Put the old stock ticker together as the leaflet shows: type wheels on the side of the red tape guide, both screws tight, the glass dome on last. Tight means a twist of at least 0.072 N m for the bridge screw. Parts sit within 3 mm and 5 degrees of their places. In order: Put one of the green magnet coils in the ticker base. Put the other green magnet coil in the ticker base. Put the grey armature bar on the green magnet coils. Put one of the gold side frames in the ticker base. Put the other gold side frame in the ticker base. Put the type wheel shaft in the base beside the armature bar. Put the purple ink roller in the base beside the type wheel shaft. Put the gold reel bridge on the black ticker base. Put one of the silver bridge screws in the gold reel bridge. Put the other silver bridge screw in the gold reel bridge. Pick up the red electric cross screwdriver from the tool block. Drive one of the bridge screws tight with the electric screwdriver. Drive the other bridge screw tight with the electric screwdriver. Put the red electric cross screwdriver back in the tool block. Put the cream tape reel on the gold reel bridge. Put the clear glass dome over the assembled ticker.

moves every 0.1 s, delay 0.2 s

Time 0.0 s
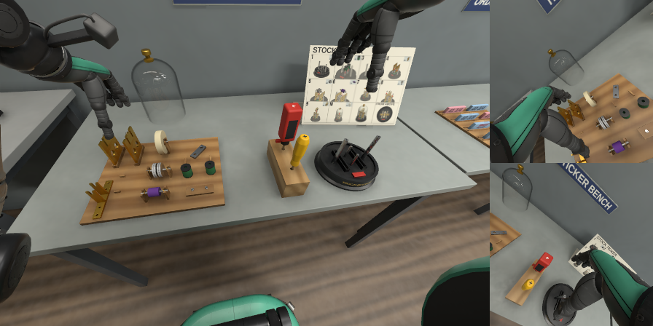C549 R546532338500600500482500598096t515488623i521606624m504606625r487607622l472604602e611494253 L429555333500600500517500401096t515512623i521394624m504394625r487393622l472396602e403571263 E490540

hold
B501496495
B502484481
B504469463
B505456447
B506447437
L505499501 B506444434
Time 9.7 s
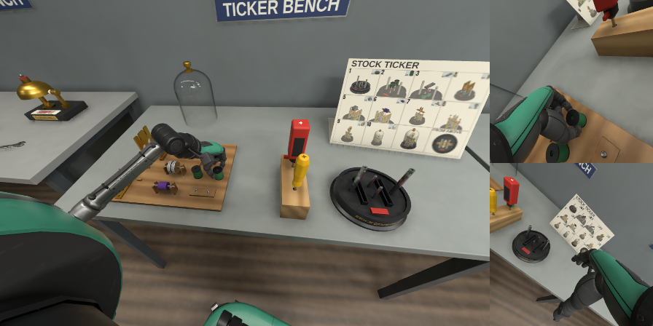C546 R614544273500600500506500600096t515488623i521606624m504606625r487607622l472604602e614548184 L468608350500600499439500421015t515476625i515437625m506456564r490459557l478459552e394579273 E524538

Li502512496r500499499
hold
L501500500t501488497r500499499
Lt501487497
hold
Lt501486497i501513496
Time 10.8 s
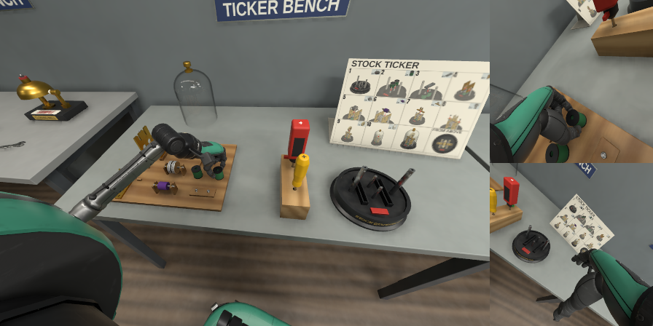C546 R614544273500600500506500600096t515488623i521606624m504606625r487607622l472604602e614548184 L468608350500600499439500421015t515476624i515437625m507455562r490457556l478458551e394579273 E524538

R501500499 L525471512i503516494
L537474517t502483496i503517494
R501500500 L545479520e541506539
L549484522e547506536
L550488522
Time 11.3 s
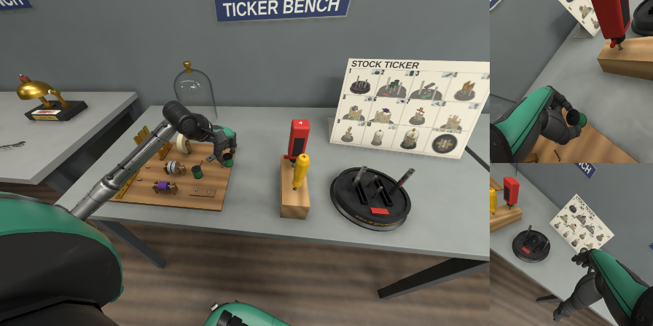C546 R614544273500600500506500600096t515488623i521606624m504606625r487607622l472604602e614548184 L481595356500600499439499421014t515476624i516438625m507455562r490457556l478458551e405579288 E524538

L550489522
L551492521
L552492519
L553492516
L554491510
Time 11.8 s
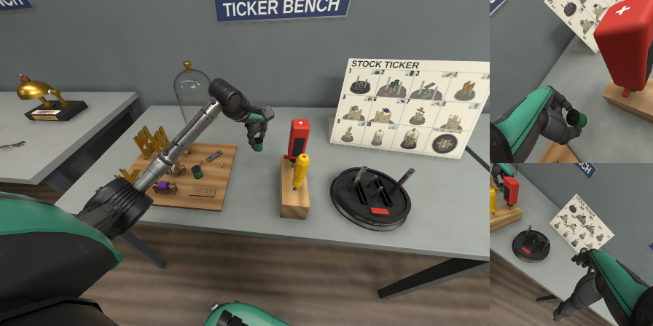C546 R614544273500600500506500600096t515488623i521606624m504606625r487607622l472604602e614548184 L507590367499600499439499421014t515476624i516438625m507455562r490457556l478458551e430578302 E524538

L555491503
L555492495
L554492488
L551492480
L549491474e527488502
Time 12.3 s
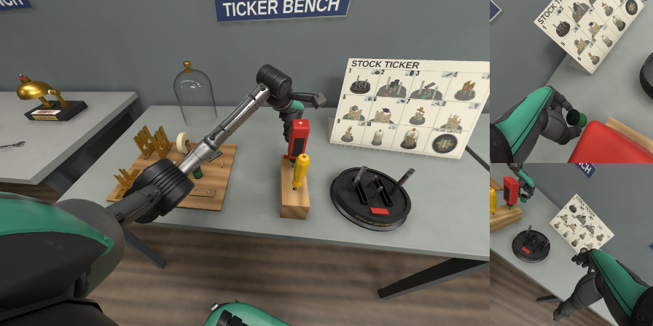C546 R614544273500600500506500600096t515488623i521606624m504606625r487607622l472604602e614548184 L534586367499600499439499421014t515476624i516438625m507455562r490457556l478458551e453572308 E524538

L546492469e524488501
L543492466500500499500e525491498
L542493463
L541493462
L541494462
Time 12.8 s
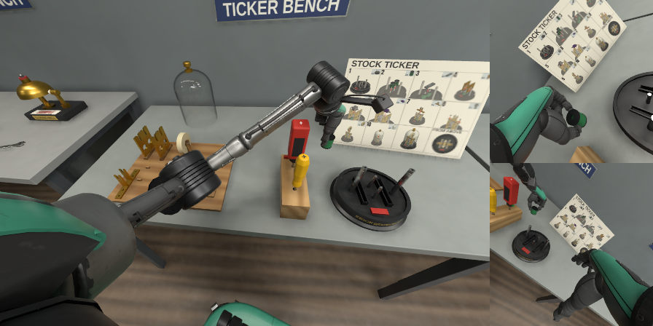C546 R614544273500600500506500600096t515488623i521606624m504606625r487607622l472604602e614548184 L557582352500600499439500421015t515476624i516438625m507455562r490457556l478458551e467567307 E524538

L542496462e527486494
L540501464e522479499
L535507468e517479501
L526513476500501499500e512485500
L514516486e504491502
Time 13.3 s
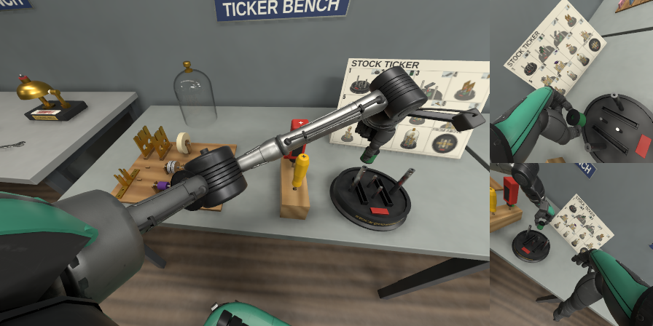C546 R614544273500600500506500600096t515488623i521606624m504606625r487607622l472604602e614548184 L577582334500600500439500421015t515476624i516438625m507455562r490457556l478458551e480560304 E524538

L505513495e498494504
L500508499e497496504
L500503500e498495504
L500500500e499494503
Le499495503
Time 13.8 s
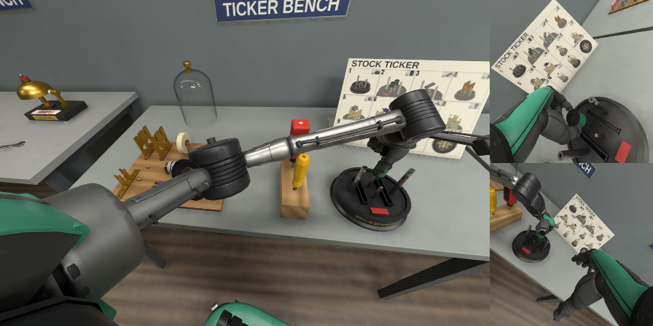C546 R614544273500600500506500600096t515488623i521606624m504606625r487607622l472604602e614548184 L581588330501600500438500421015t515476624i516438625m507455562r490457556l478458551e481557305 E524538

hold
hold
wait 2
L498499499499500500500
L497500498t500482495
L496500498498500500500
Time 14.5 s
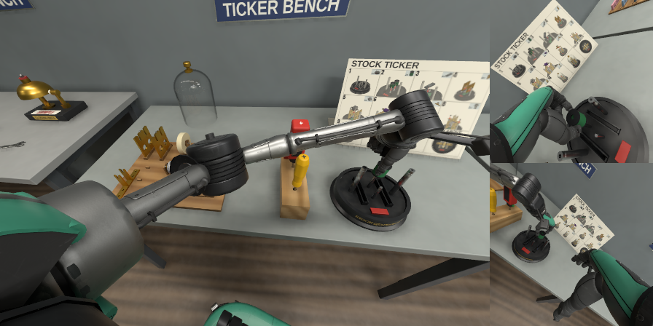C546 R614544273500600500506500600096t515488623i521606624m504606625r487607622l472604602e614548184 L581588330501600500438500421015t515476624i516438625m507455562r490457556l478458551e480555306 E524538

L496500498
L497501499499500499500
L499504499
L500505500
L500505500t502483496i502516495
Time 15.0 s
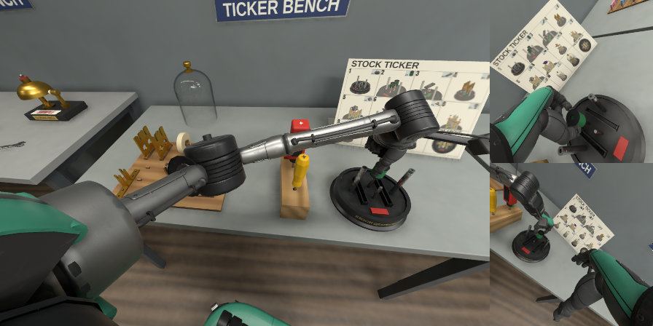C546 R614544273500600500506500600096t515488623i521606624m504606625r487607622l472604602e614548184 L579589329501600498438499421014t514476624i516438625m507455562r490457556l478458551e479557307 E524538

L500505500
L499505500
L499505500
L499505500
L500505500
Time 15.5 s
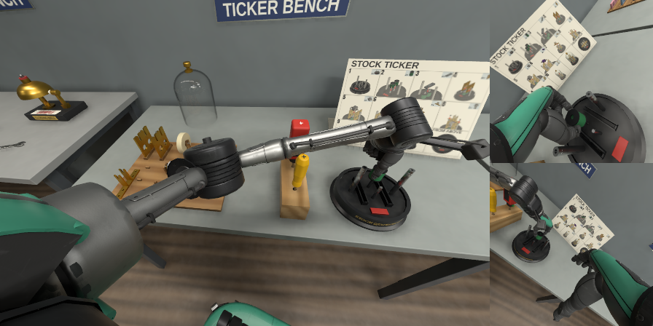C546 R614544273500600500506500600096t515488623i521606624m504606625r487607622l472604602e614548184 L579592329501600498438499421014t514475624i515437626m507455562r490457556l478458551e478558306 E524538

L500505500
L500505500
L499505500
L499505500
L500505500
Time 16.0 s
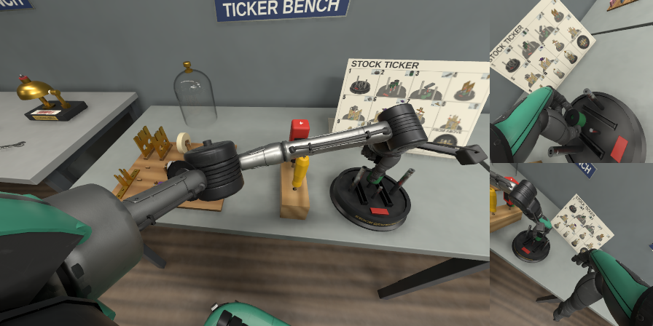C546 R614544273500600500506500600096t515488623i521606624m504606625r487607622l472604602e614548184 L579595329501600498438499421014t514475624i515437626m507455562r490457556l478458551e478559306 E524538

L500505500
L500505500
L499505500
L499506500
L499505500
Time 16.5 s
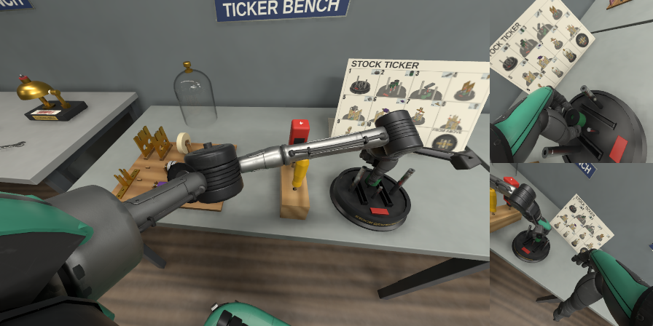C546 R614544273500600500506500600096t515488623i521606624m504606625r487607622l472604602e614548184 L579597329501600498438499421014t515475624i515437626m507455562r490457556l478458551e478561305 E524538

L500505500
L500505500
L500505500
L499505500
L499504500
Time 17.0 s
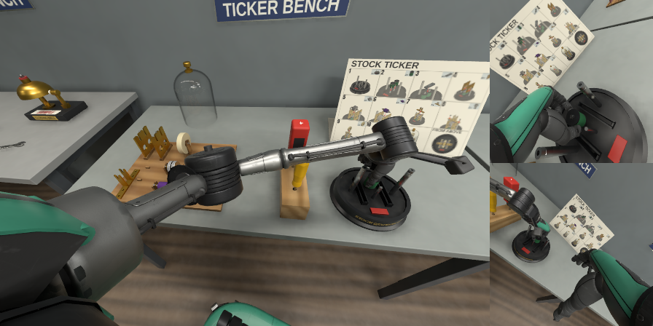C546 R614544273500600500506500600096t515488623i521606624m504606625r487607622l472604602e614548184 L579601329501600498438499421014t515475624i515437626m507455562r490457556l478458551e478562305 E524538

L499503500
L500501500
hold
hold
Lt501491498i501508498
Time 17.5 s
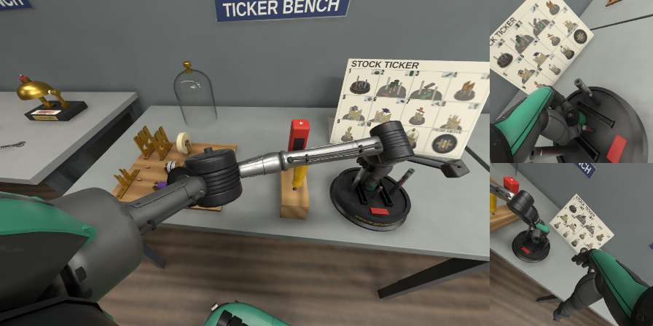C546 R614544273500600500506500600096t515488623i521606624m504606625r487607622l472604602e614548184 L579602329502600498438499421014t515475624i515437626m507455562r490457556l478458551e478562305 E524538

Lt500499500i500501500
Lt500501500i500499500
Lt500501500i500499500
Lt500502500i500498500
Lt500502500i500497500
Lt500506500i500491500m500501504r500500503l500501503
Li500493500m500501506r500501503
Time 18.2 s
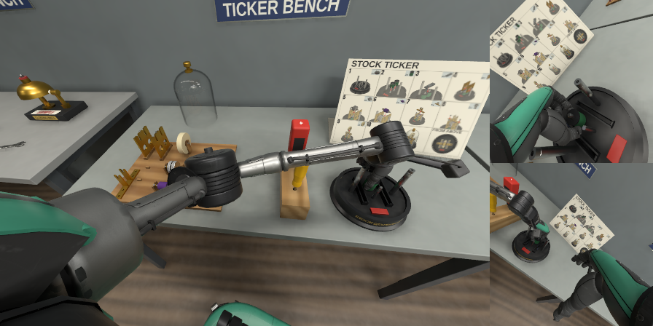C546 R614544273500600500506500600096t515488623i521606624m504606625r487607622l472604602e614548184 L579602329501600498438499421019t515478625i515434626m507455562r490457556l478458551e478562305 E524538

Lt500505500m500500507r500502507l501502506
Lt500504500m500500506r500501504
L499493500m500500505r500500504l500500503
L499480500m500501503r500500502l500500502
L499464500t499501500m500500502r500500502
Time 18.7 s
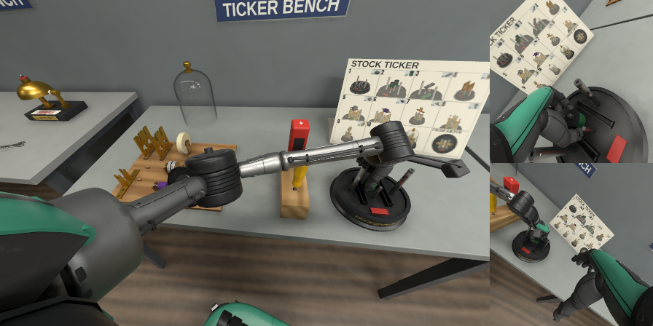C546 R614544273500600500506500600096t515488623i521606624m504606625r487607622l472604602e614548184 L579602329501600498438499421027t516483624i515427626m507456572r490459563l479461557e478562305 E524538

L499452500t499497500r500500502e504478508
L498445500t500495500m500500501l500500501e504474509
L495441501500501501500t500496500r500501501
L491442501500502501500
L487442503501502501500
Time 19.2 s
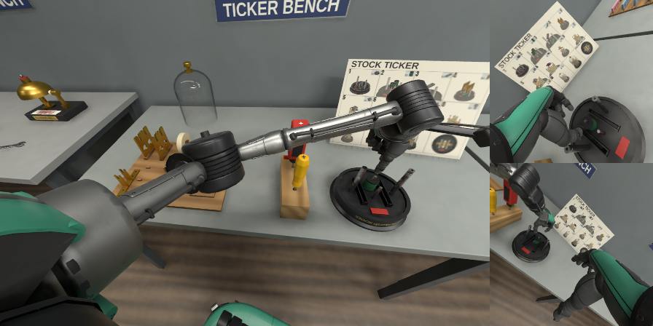C546 R614544273500600500506500600096t515488623i521606624m504606625r487607622l472604602e614548184 L578579330501600498438499421024t515480625i515427626m507457574r490459565l478461559e479552308 E524538

L481446504502503501500t500502500i500498500
L474449504502505501500
L464458505502506501500e475484515
L454469508503508502500e460483519
L447484509504509503500e450492518
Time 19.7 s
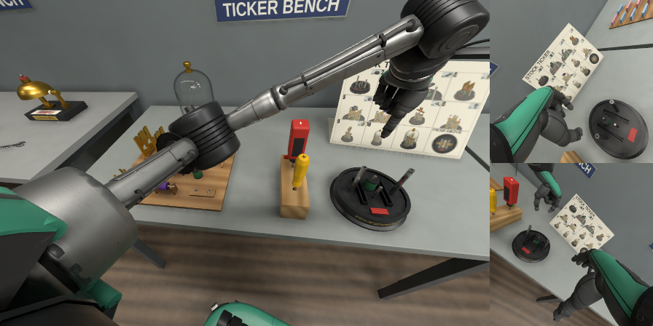C546 R614544273500600500506500600096t515488623i521606624m504606625r487607622l472604602e614548184 L567553331500600501433501426026t515482625i515425626m507457574r490460566l478461559e473543314 E524538

L444498509504510503500e446504513
L443508508503510503500
L443511509503509503500
L443513509504509503500
L443513509504510503500
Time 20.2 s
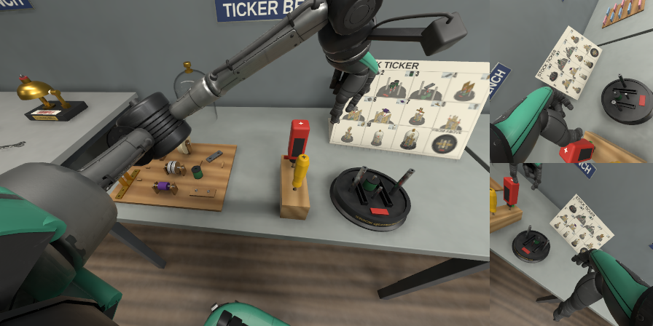C546 R614544273500600500506500600096t515488623i521606624m504606625r487607622l472604602e614548184 L540551336497600508422503438026t515482625i515425626m507457574r490460566l478461559e447544319 E524538

L442514508503510503500
L442513508503510503500
L443513509504510503500
L443513509504510503500
L443513509504509503500
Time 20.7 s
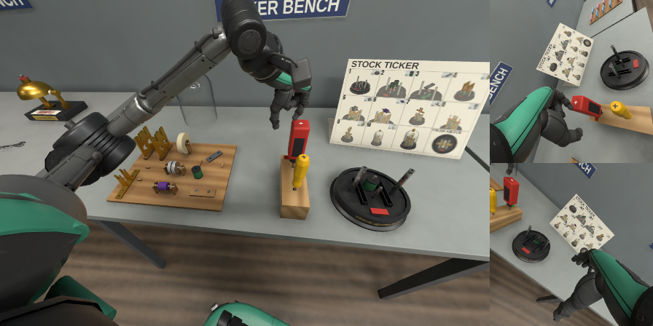C546 R614544273500600500506500600096t515488623i521606624m504606625r487607622l472604602e614548184 L511557341495599516412504452026t515482625i515425626m507457574r490460566l478461559e417549313 E524538

L443512508504509503500
L443512508504510503500
L443512509503510503500
L443514509503509502500
L444517508504509502500
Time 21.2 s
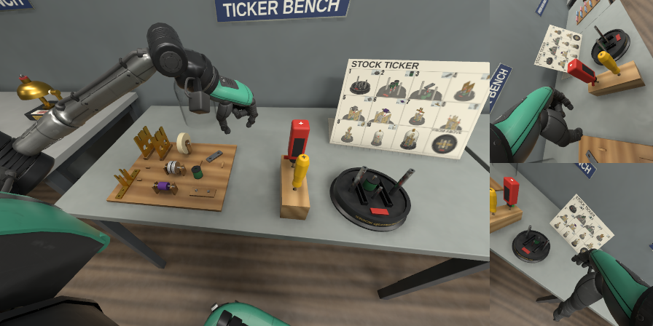C546 R614544273500600500506500600096t515488623i521606624m504606625r487607622l472604602e614548184 L483563346494597524405502468026t515482625i515425626m507457574r490460566l478461559e389542295 E524538

L447522507504509502500
L450528508503509503500
L456535508503507502500
L464544506503506502500
L473549504502504501500
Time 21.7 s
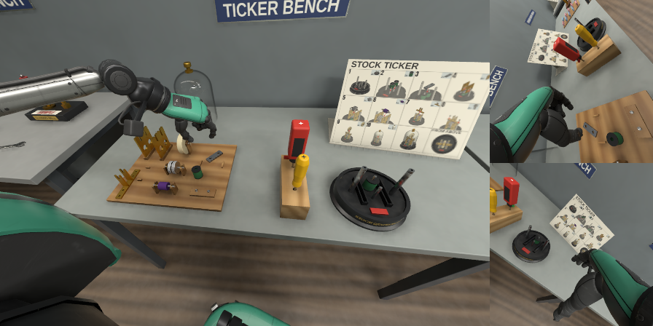C546 R614544273500600500506500600096t515488623i521606624m504606625r487607622l472604602e614548184 L457576350495595531402501482026t515482625i515425626m507457574r490460566l478461559e377519275 E524538

L483550502501503501500
L492543501
L497532500
L500519499
L500509499
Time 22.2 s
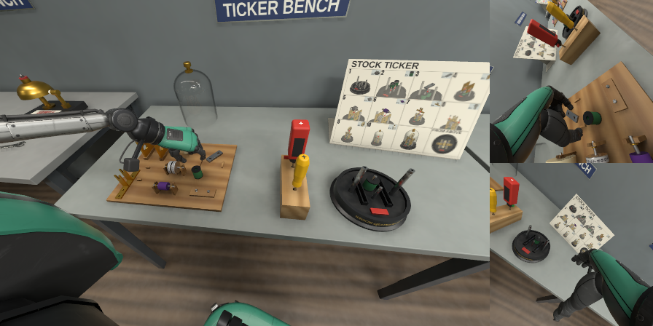C546 R614544273500600500506500600096t515488623i521606624m504606625r487607622l472604602e614548184 L449598351496594533401500487026t515482625i515425626m507457574r490460566l478461559e377521275 E524538

L500503500
hold
L500500500
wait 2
L502509500
L503518501
